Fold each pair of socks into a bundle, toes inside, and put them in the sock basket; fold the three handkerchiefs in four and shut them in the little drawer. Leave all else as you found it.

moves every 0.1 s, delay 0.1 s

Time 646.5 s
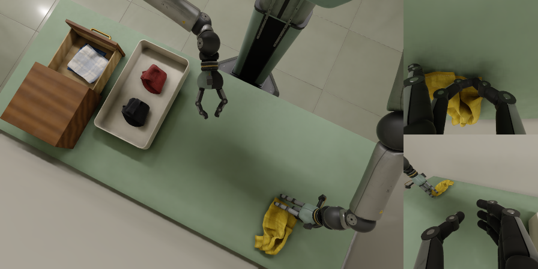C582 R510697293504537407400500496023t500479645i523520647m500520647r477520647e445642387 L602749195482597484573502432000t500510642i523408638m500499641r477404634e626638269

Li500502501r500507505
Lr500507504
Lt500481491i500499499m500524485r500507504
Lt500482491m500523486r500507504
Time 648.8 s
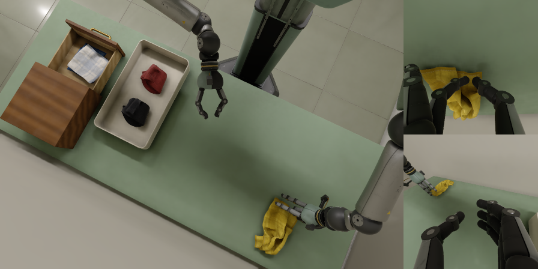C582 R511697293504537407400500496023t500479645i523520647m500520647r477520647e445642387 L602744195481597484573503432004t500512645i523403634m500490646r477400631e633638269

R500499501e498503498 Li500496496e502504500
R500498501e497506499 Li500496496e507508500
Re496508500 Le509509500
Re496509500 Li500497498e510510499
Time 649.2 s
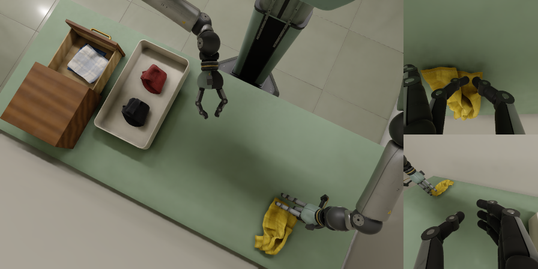C582 R511697293504537407400500496023t500479645i523520647m500520647r477520647e444643387 L602744195481597484573503432004t500512645i523401632m500490646r477400632e636640270

Re496511500 Le510511499
Re496512501 L500497501i500496496e510512499
Re496512501 Li500498498e509513499
Re496513500 Le508514499
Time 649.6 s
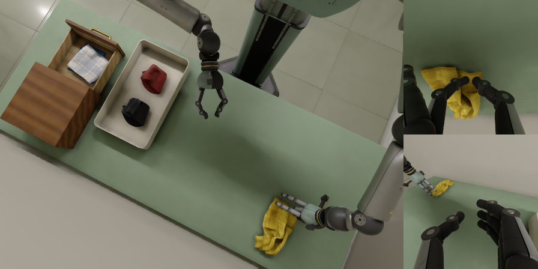C582 R511697293504537407400500496023t500479645i523520647m500520647r477520647e442648388 L602744195482597484573503432004t500512645i523398630m500490646r477400632e642645270

Re496513500 L500499502e507514499
R500500501e496513500 Le506513498
Re496512499 Le505511498
R500499501e497510499 Le503510498
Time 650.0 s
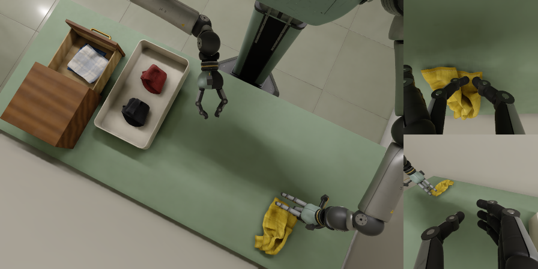C582 R511697293504538407400500496023t500479645i523520647m500520647r477520647e440654388 L602744195482597484574503432004t500512645i523398629m500490646r477400632e646651270

Re498509499 L500499501e502509498
Le500507499
R500500501 L500500501
Re500502499 Le498502499
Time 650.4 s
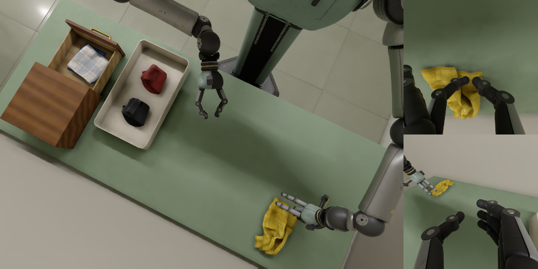C582 R511697293504537407400500496023t500479645i523520647m500520647r477520647e439658388 L602744195482597484574503432004t500512645i523398629m500490646r477400632e649655269

hold
R500500502
hold
hold
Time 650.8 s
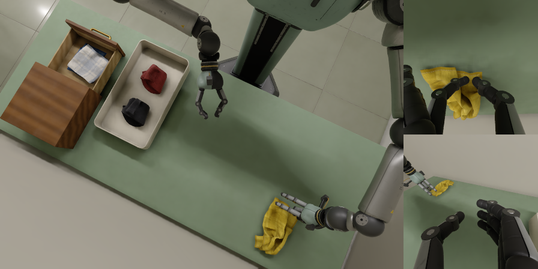C582 R510697293504537407400500496023t500479645i523520647m500520647r477520647e439659388 L602744195482597484573503432004t500512645i523398629m500490646r477400632e649655269

L499499501502500499500t500501500m500499500
L499499501504499497500t500505500m500495500
L499500500505499495500t500508500m500492500
L499500500507500493500t500511500m500490500
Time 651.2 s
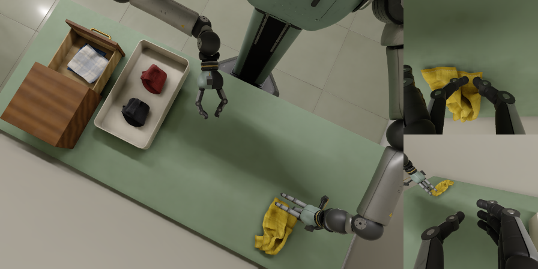C582 R511697293504537407400500496023t500479645i523520647m500520647r477520647e439659388 L602745195485598488574503433009t500514645i523398629m500487646r477400632e645654268

L498500500508500493500m500492500
L498499500508499493500
L499500501506499494500
L499498502504500495500
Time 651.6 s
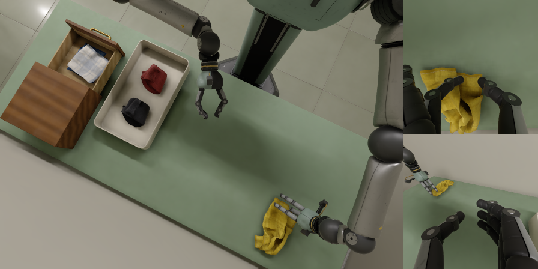C582 R510697293504537407400500496023t500479645i523520647m500520647r477520647e439659388 L601745194494600499575504434027t500523645i523398629m500479646r477400632e628650262

hold
hold
hold
hold
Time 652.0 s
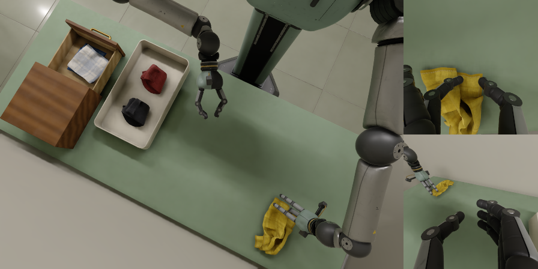C582 R510697293504537407400500496023t500479645i523520647m500520647r477520647e439659388 L601745194497600502575503434028t500524645i523398629m500478646r477400632e617646260

hold
hold
L500499504
L500499504
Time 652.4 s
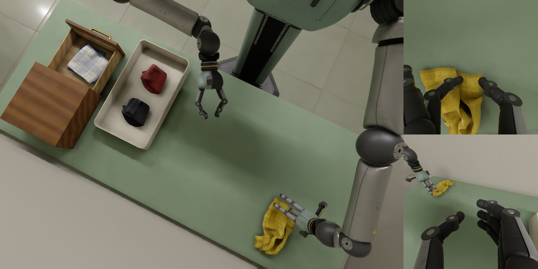C582 R510697293504537407400500496023t500479645i523520647m500520647r477520647e439659388 L601745194498600502575503434028t500524645i523398629m500478646r477400632e617646260

hold
L500498503
hold
hold
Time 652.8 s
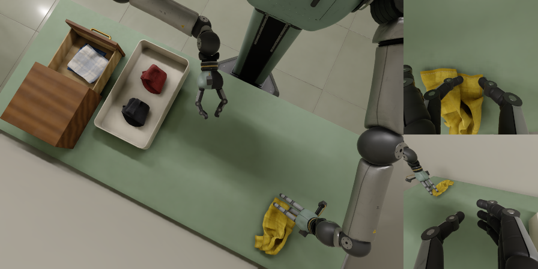C582 R510697293504537407400500496023t500479645i523520647m500520647r477520647e439659389 L601745195498600502575503434028t500524645i523398629m500478646r477400632e618646260

L500500502
L500502502
L499503501
L500504503
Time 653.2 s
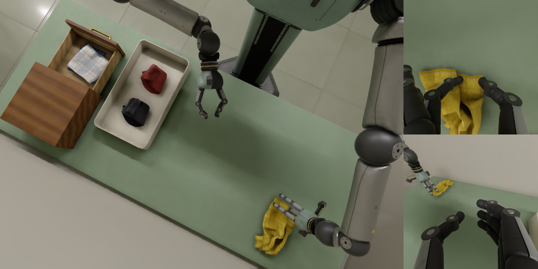C582 R510697293504537407400500496023t500479645i523520647m500520647r477520647e439659388 L601746194497600502575503434028t500524645i523398629m500478646r477400632e616646260

L499505504
L500504503e497501500
L501502503
hold
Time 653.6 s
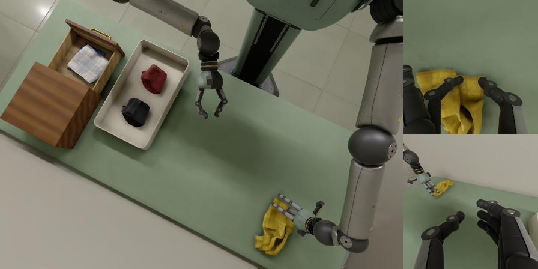C582 R510697293504537407400500496023t500479645i523520647m500520647r477520647e439659388 L600748194497600501575503434027t500523644i523398629m500478646r477400632e612645260

L501501504t500500501
hold
Lt500501501m500509500
Lt500500501m500515495
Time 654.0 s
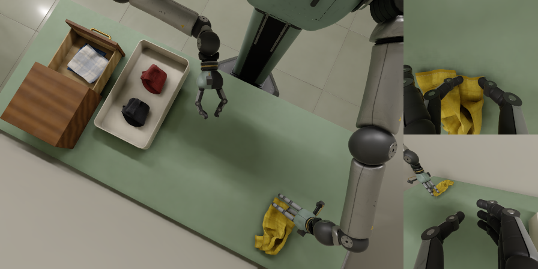C582 R510697293504537407400500496023t500479645i523520647m500520647r477520647e439659388 L600748194498600501575502434027t500523645i523398629m500478646r477400632e612645260

L501501504501500500500t500483498m500515495
Lt500482497m500515494
Lm500513494
Lt500490497m500512494
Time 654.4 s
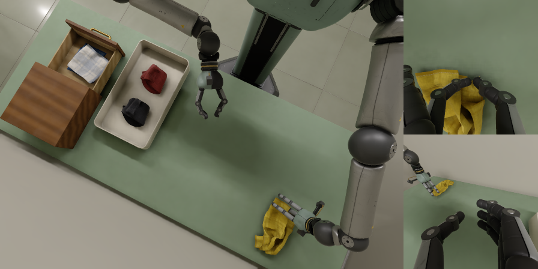C582 R510697293504537407400500496023t500479645i523520647m500520647r477520647e439659388 L600748194498600502575502434000t500512644i523398629m500495642r477400632e611645260

Lt500490497
Lt500489497
Lt500487496m500511494
Lt500487496
Lt500486496
Lt500486496
Lt500486495
Lt500486495
L501499504e507504501
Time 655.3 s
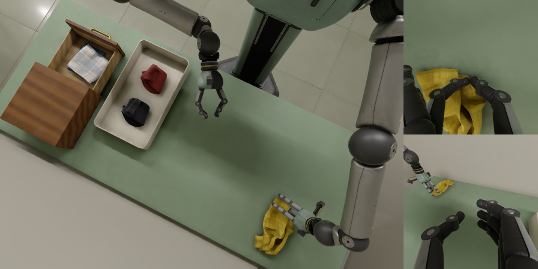C582 R510697293504537407400500496023t500479645i523520647m500520647r477520647e439659388 L601748194498600502575503434000t500507645i523398629m500491643r477400631e611645260

L500495504t500486495m500514494e514507502
L501492504e516506501
L501490504t500486494m500514493r500496497e513504501
L501490504e511503501
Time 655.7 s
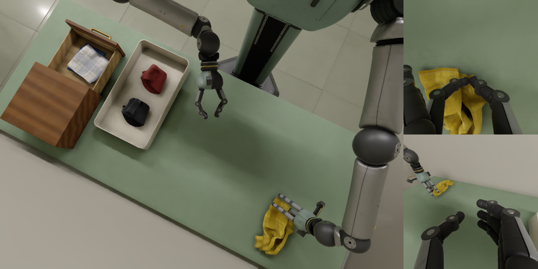C582 R510697293504537407400500496023t500479645i523520647m500520647r477520647e439659389 L600747194498600502575503434000t500506646i523398629m500490644r477400631e617647260

L500489503e508499500
L500490504m500514493e506498500
L501490503e505498500
L501493503e502498500
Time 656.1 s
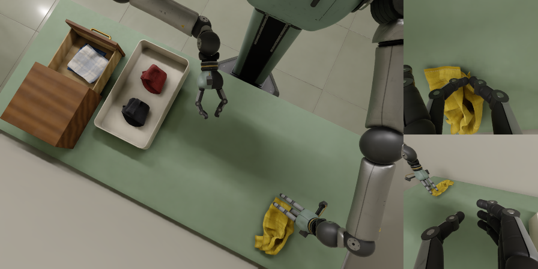C582 R510697293504537407400500496023t500479645i523520647m500520647r477520647e439659389 L600743195498600502575503434000t500505646i523398629m500489644r477397628e622648261

Le498497499
L500498502
hold
hold
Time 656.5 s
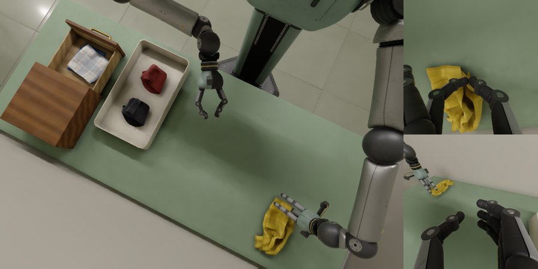C582 R510697293504537407400500496023t500479645i523520647m500520647r477520647e439659388 L601741195498600502575503434000t500505646i523398629m500489643r477396628e623648260

L500497502
R501500501e501497498 L500494502e499496500
Re502494498 L500491502e498492500
R500500502e502491499 L501489503e497488500
